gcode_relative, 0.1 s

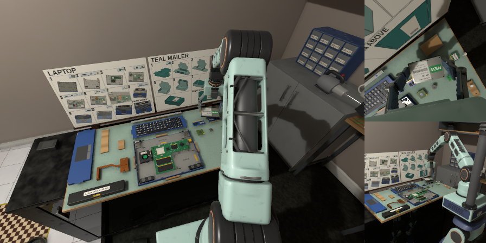R 627 -190 79, 9 -3 -100, -30 -95 0, 99. Base. Camera -2 117 686, 68 -16 -72, -23 -97 0

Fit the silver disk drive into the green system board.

G91 G1 X-10.9 Y8.2 Z-0.2 A-0.1 B0.0 C-7.5 S90.4
